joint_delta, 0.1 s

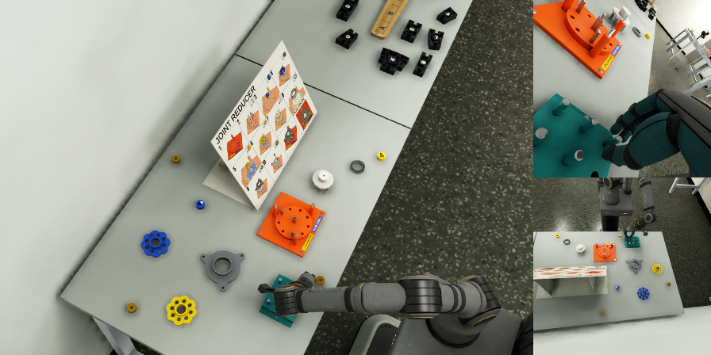R joints -47 42 -24 88 -14 76 131, 454 118 39, 0 0 -100, -17 -99 0, 14, tips 12 26 105, 18 53 106, 4 53 106. Torso joints 535. Base. Camera 342 688 1598, 20 -47 -86, -89 -46 4

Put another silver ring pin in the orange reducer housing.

R500500500500500500500488t500507500i500494500m500494500 B500500500
